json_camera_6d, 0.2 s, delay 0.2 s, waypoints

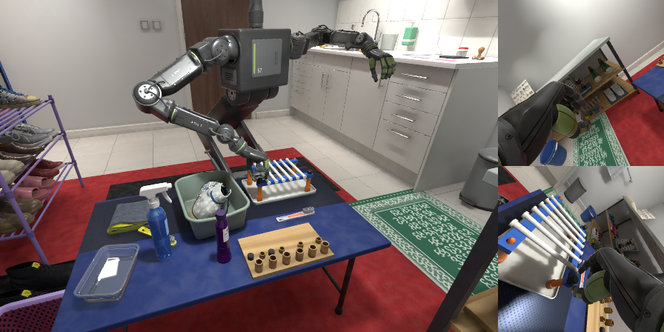R 45 44 1006, 17 96 24, 97 -20 13, 16, tips 15 25 124, 15 69 126, 6 44 71, -10 40 65, -22 40 58. L 585 -396 1136, 12 99 10, -24 -7 97, 30, tips 15 -24 124, 21 -69 126, 4 -70 125, -13 -71 121, -27 -72 110. Base. Camera 631, 0 -88 -47
{"right": {"position": [0.045, 0.044, 1.006], "rotation": [-0.174, -0.207, 0.963, 0.971, -0.201, 0.133], "gripper": 0.016, "thumb": [0.015, 0.025, 0.124], "index": [0.015, 0.069, 0.126], "middle": [0.006, 0.044, 0.071], "ring": [-0.010, 0.040, 0.065], "little": [-0.022, 0.040, 0.058]}, "left": {"position": [0.585, -0.396, 1.136], "rotation": [-0.963, 0.138, -0.231, -0.243, -0.072, 0.967], "gripper": 0.030, "thumb": [0.015, -0.024, 0.124], "index": [0.021, -0.069, 0.126], "middle": [0.004, -0.070, 0.125], "ring": [-0.013, -0.071, 0.121], "little": [-0.027, -0.072, 0.110]}, "base": [0.000, 0.000, 0.000]}

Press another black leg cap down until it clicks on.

{"right": {"position": [0.049, 0.036, 1.001], "rotation": [-0.182, -0.257, 0.949, 0.974, -0.179, 0.139], "gripper": 0.016, "thumb": [0.014, 0.026, 0.124], "index": [0.015, 0.069, 0.126], "middle": [0.006, 0.044, 0.073], "ring": [-0.010, 0.040, 0.065], "little": [-0.022, 0.039, 0.059]}, "left": {"position": [0.585, -0.396, 1.136], "rotation": [-0.963, 0.138, -0.231, -0.242, -0.072, 0.967], "gripper": 0.031, "thumb": [0.015, -0.024, 0.124], "index": [0.021, -0.069, 0.125], "middle": [0.004, -0.070, 0.125], "ring": [-0.013, -0.071, 0.121], "little": [-0.027, -0.072, 0.110]}, "base": [0.000, 0.000, 0.000]}
